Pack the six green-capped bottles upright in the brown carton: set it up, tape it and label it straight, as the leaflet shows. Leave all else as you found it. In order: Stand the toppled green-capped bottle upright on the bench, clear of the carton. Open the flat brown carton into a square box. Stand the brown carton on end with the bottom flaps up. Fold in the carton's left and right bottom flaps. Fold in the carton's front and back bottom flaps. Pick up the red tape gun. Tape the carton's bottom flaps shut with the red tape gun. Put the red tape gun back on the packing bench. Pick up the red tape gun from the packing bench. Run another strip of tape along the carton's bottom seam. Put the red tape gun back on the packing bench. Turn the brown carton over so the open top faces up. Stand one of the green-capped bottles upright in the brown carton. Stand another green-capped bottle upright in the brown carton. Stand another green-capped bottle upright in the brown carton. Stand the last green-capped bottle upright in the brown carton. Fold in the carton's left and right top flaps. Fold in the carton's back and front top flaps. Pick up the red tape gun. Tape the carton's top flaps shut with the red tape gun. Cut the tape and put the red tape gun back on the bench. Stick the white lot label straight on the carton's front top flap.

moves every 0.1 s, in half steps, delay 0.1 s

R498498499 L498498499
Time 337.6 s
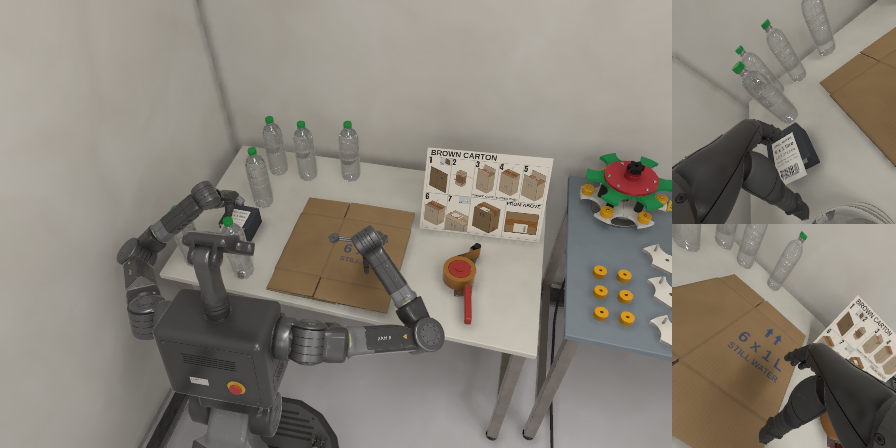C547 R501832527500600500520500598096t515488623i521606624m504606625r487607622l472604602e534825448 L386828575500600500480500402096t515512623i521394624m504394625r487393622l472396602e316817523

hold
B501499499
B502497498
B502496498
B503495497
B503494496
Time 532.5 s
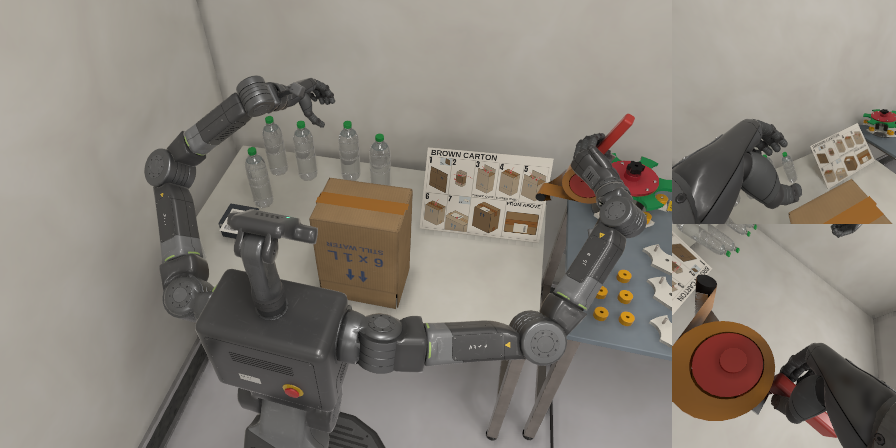C547 R637710498553505585417479552016t515529624i521561625m504559625r487557622l473558610e585752402 L476699538551585512469531410058t515490624i521417625m504417625r488416622l473414609e379712502

R489480467510470495500
R491486482505484497500
hold
hold
R494496498500500500500
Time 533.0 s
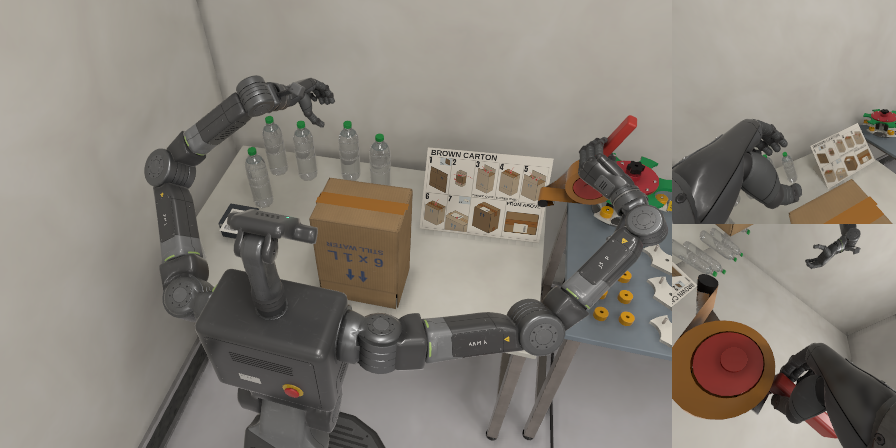C547 R635707493537498593409479536016t515529624i521561625m504559625r487557621l473558610e585750406 L476699538551585512469531410058t515490624i521417625m504417625r488416622l473414609e379712502

hold
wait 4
R494494498
hold
hold
L535518493495506496500
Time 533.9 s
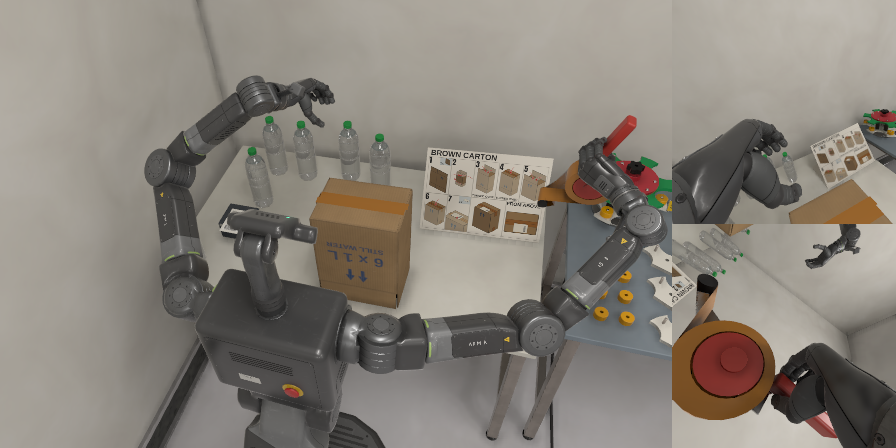C547 R635707493537498593409479536016t515529624i521561625m504559625r487557621l473558610e585750406 L476699538551585512469531410058t515490624i521417625m504417625r488416622l473414609e379712502

L572538490488512493500
L591550488484514491500
L588548488485514490500
L587552487485512490500e557524514
L580552486485510490500
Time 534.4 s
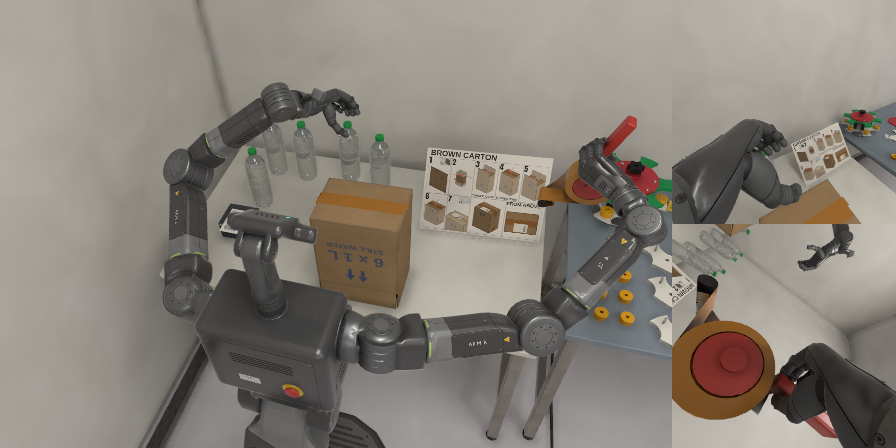C547 R635707493537498593409479536016t515529624i521561625m504559625r487557621l473558610e585750406 L494709536556583499462524411058t515490624i521417625m504417625r488416622l473414609e390718506

L579554483485508490500
L581554485485508490500
L584554484486506491500
L585554486490504494500
L584554484491502495500
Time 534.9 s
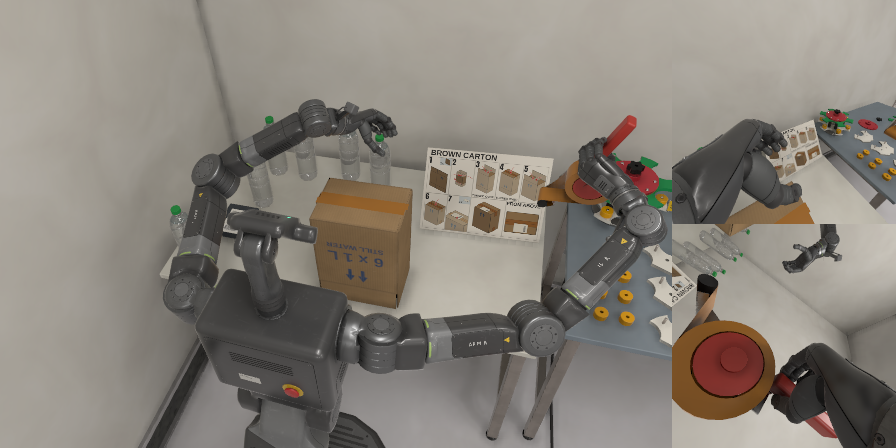C547 R635707493537498593409479536016t515529624i521561625m504559625r487557621l473558610e585750406 L517723532562577483457515411058t515490624i521417625m504417625r488416622l473414609e405726509

L584554482491502495500e570524488
Rt499531487m501493497r501495498 L579552480494500492500e568526487
L574550481494500492500e565526484
L544532488
hold
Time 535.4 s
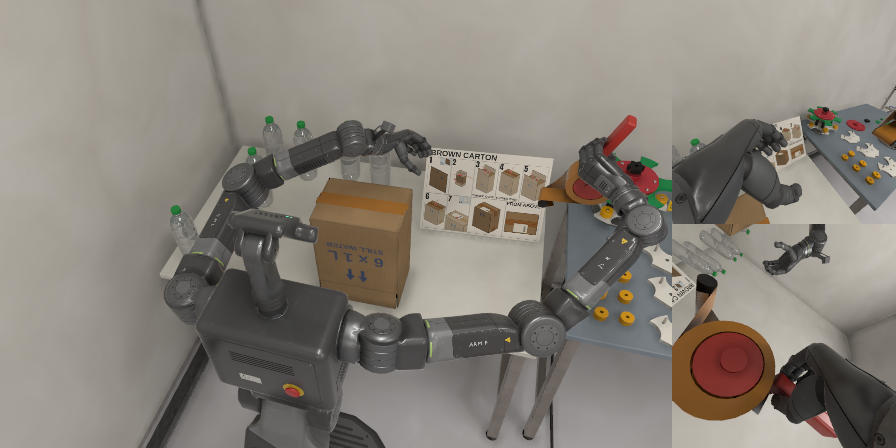C547 R635707493537498593409479536016t515529624i521561625m504559625r488557622l473558610e585750406 L540738528565572476456510411058t515490624i521417625m504417625r488416622l473414609e423733507

hold
hold
hold
hold
L497496497
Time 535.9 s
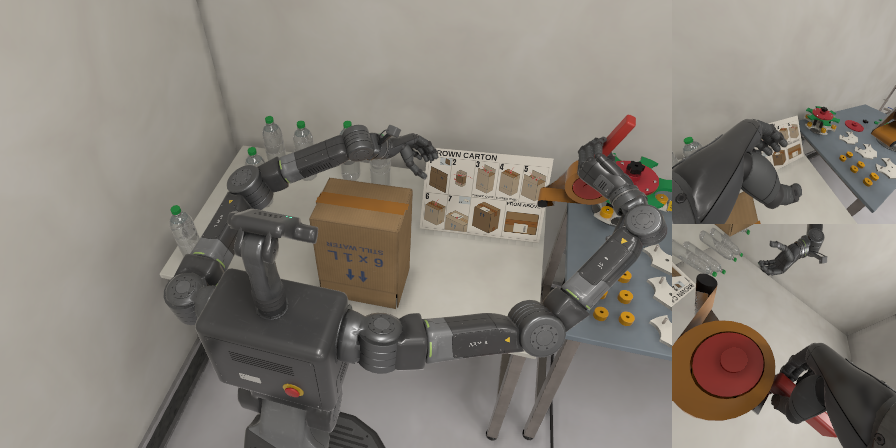C547 R635707493537498593409479536016t515529624i521561625m505559625r488557622l473558610e585750406 L542740528566571476456510411058t515490624i521417625m504417625r488416622l473414609e424734506

L494496498
hold
hold
hold
hold
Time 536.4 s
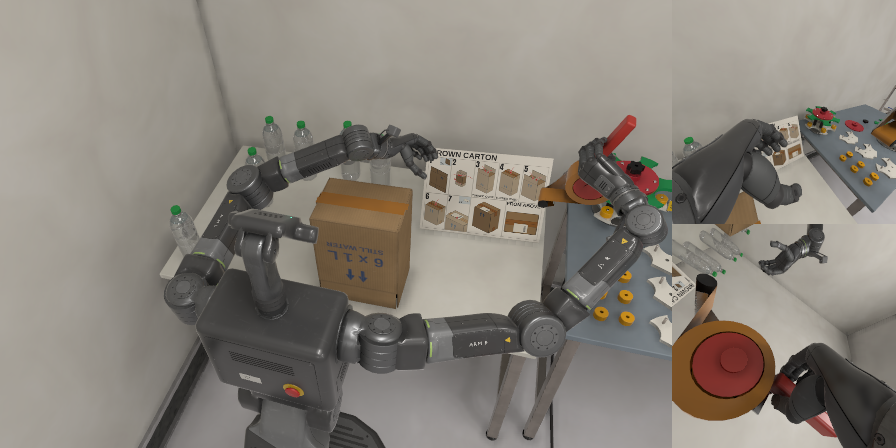C547 R635707493537498593409479536016t515529624i521561625m505559625r488557622l473558610e585750406 L542740528566571476456510411058t515490624i521417625m504417625r488416622l473414609e424734506

B499506500
B496517501
B493530502
B490542503
B488551503
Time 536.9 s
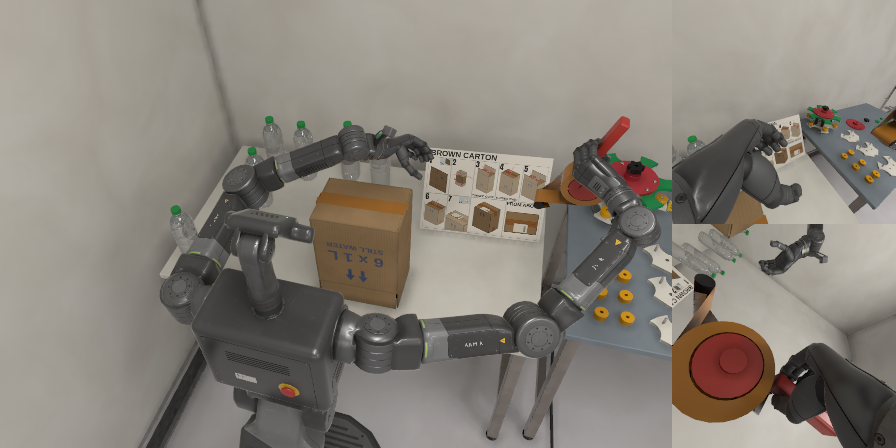C547 R630708494537498593409479536016t515529624i521561625m505559625r488557622l473558610e578750406 L537740528565572476456510411058t515490624i521417625m504417625r488416622l473414609e416734507

B487558504
B486562504
B486561504
B487557504
B489551503
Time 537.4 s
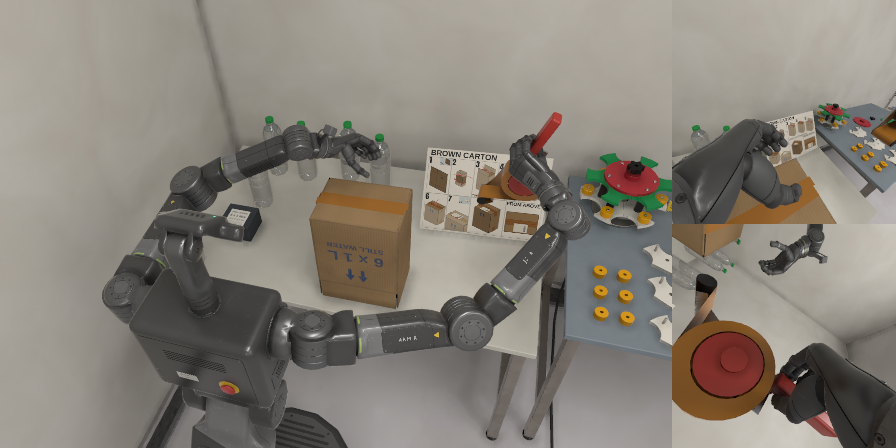C547 R594707499536498593408479534016t515529624i521561625m505559625r488557622l473558610e546750410 L501739532566571477457510410058t515490624i521417625m504417625r488416622l473414609e384734508

B491543503
B492533502
B495520501
hold
hold
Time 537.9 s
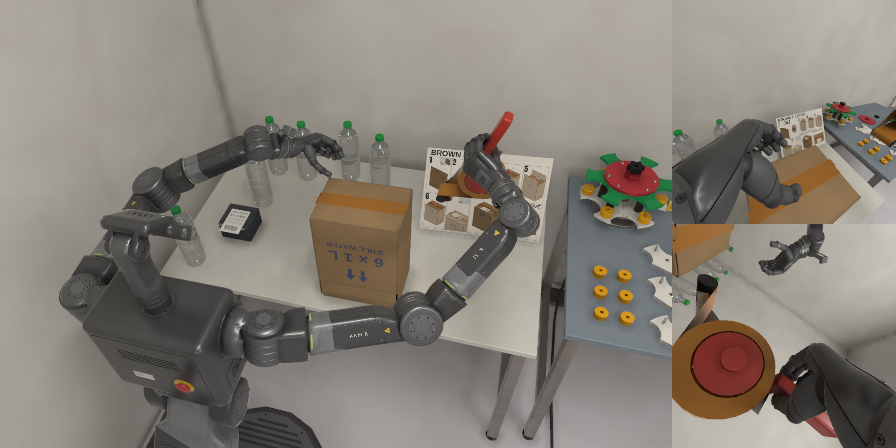C547 R571706502535498594408480534016t515529624i521561625m505559625r488557622l473558610e525750413 L478739534567571477458510410058t515490624i521417625m504417625r488416622l473414609e362734509

hold
hold
hold
hold
hold
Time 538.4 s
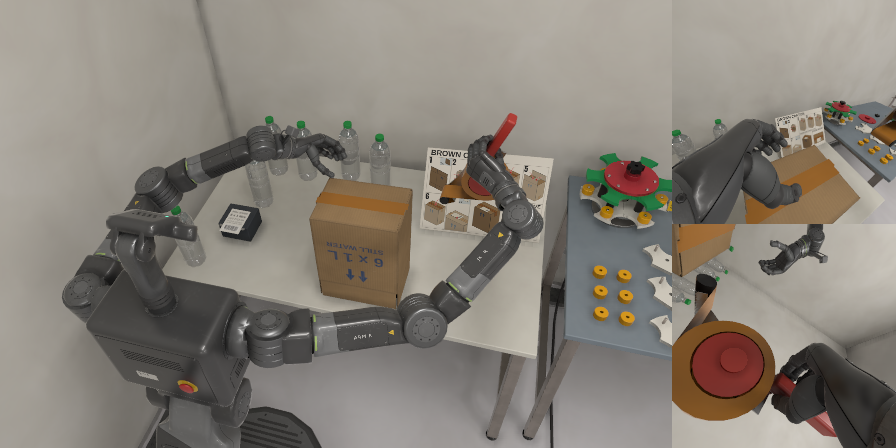C547 R574707502535498594408479534016t515529624i521561625m505559625r488557622l473558610e525750413 L480740534566572477458510410058t515490624i521417625m504417625r488416622l473414609e362734509

hold
hold
hold
R497502500 L497498497
R497532510500498500500 L493504499500502500500t500505500i500494500m500494500r500495500l500497500
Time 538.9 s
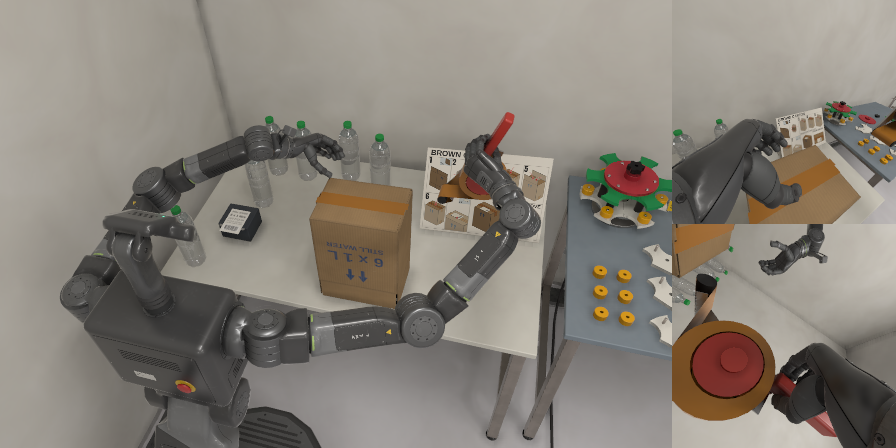C547 R573707502535498594408479534016t515529624i521561625m505559625r488557622l473558610e525750413 L479740534566571477458510410058t515490624i521417625m504417625r488416622l473414609e362734509

R499568523500494500500 L492512504501506498500t500511500i500489500m500489500r500489500l500493499
R504590527500494500500 L492516504501508498500t500516500i500484500m500484500r500486500l500489497
R503594524500494500500 L493516502500508500500t500515500i500487500m500484500r500485500l500488495
R500594518500494500500 L493514499500508500500t500511499r500489500
R494592516500494500500 L490514497500508500500i500496500l499494497
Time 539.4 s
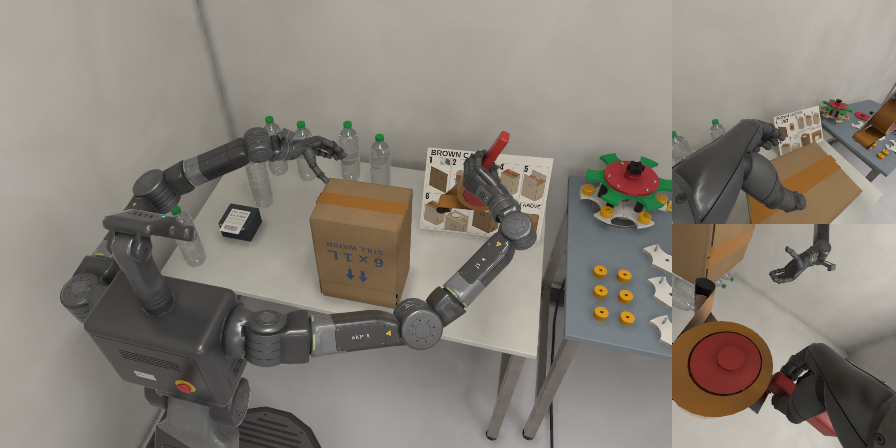C547 R574725507531498595407479530016t515529624i521561625m505559625r488557622l473558610e524757415 L478743534565571474454511412089t515505624i521401625m504401625r488401622l473403606e361737510

R490592515498494499500 L487514497500508500500i500497500
R488586514498494499500 L490512497498508499500
R491554508 L493508499
hold
hold
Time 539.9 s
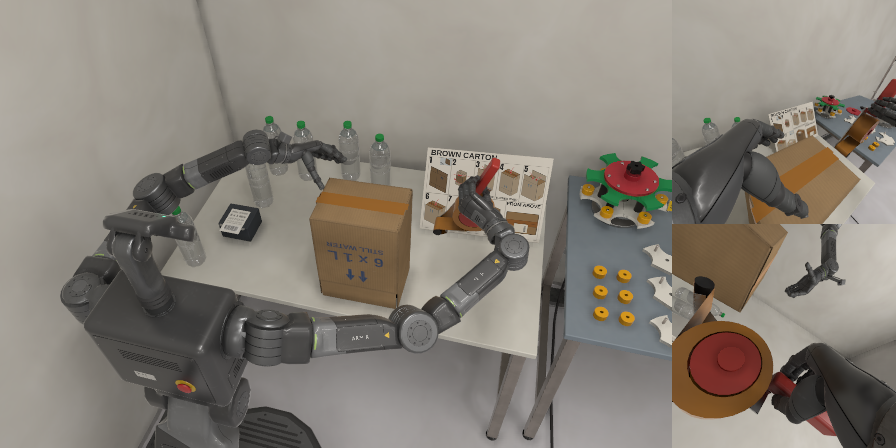C547 R573748512526498597405479525016t515529624i521561625m505559625r488557622l473558610e522765417 L477747534564571470448510415096t515510623i521397625m504396625r488395622l472397603e359741511

Rt501530488r500495498
R494494495
hold
L496498499
hold
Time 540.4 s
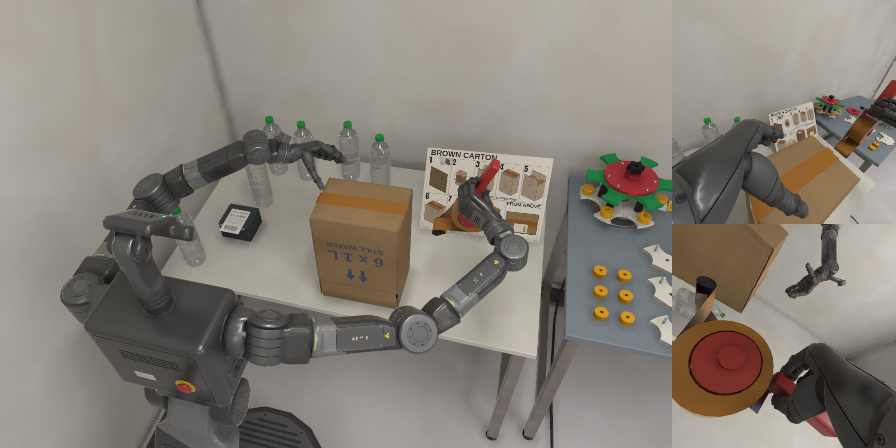C547 R573748511526498596405479525016t515529624i521561625m505559625r487557622l473558610e522765417 L477747534564571470448510415096t515510623i521398625m504396625r488395622l472397603e359741511

hold
L501544498510492495500t500491501i500504500m500506500r500504500l500504502
L507586498515484492500t500485501i500509500m500511500r500510500l500509504
L507596495513484490500t500486501i500509500m500512500r500511500
L505574494511490491500t500489500i500506499m500512500r500511500l500506503e496548499
L501554496505494494500t500489500i500507499m500512500r500511500l501507503
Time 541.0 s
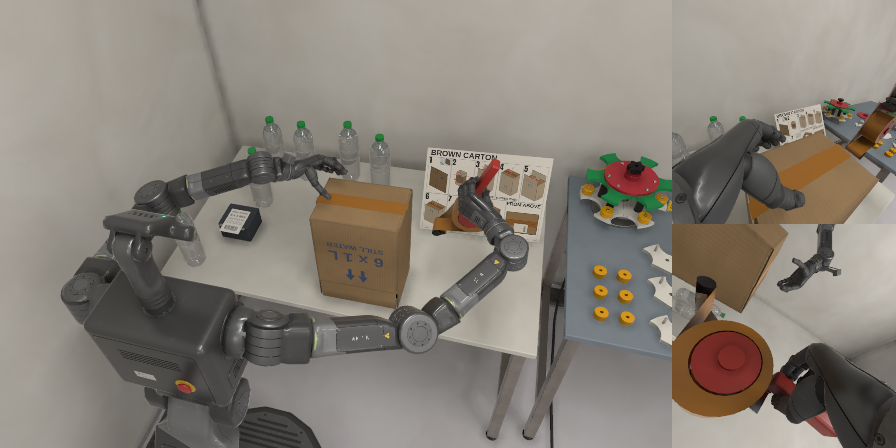C547 R573748511526499597405479525016t515529624i521561625m505559625r487557621l473558610e522765417 L479761535569570481456519412076t515498625i521407626m504405625r488404622l472405607e357749512

L498538496501498498500t500495500i500510500m500512500r500511500l501511502
L496528499t500495500i500510500m500505500r500510500l500508501
L496520499t500497500i500504500m500504500r500505500
L496510499i500504500r500503500l499502500
Lt499500500i500501500m500501500
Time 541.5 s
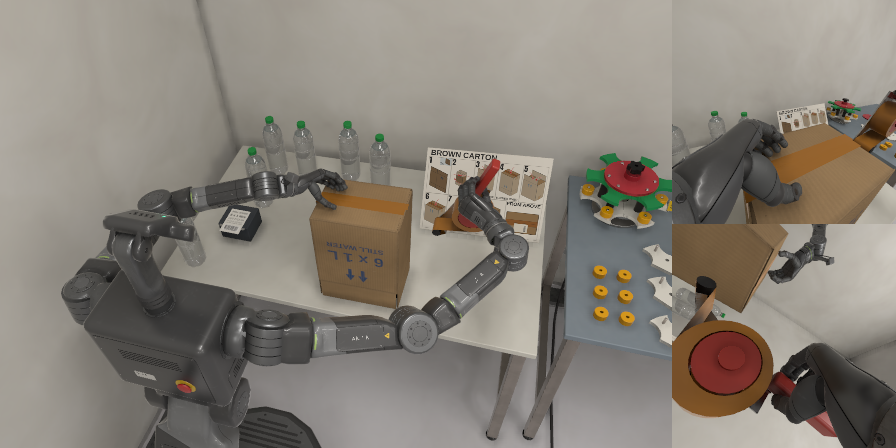C547 R573748511526499596405479525016t515529624i521561625m505559625r487557621l473558610e522765417 L479771535571569484459522412055t516488625i521418626m504418625r488419622l472416609e356756511

Lt499492499i500506499m500503499
Lt500483498i500509499m500505499
L497504497t500481497i500510499m500506499
Lt500488498i500506499m500503500l500501500
Lt499500500i500499500m500499500
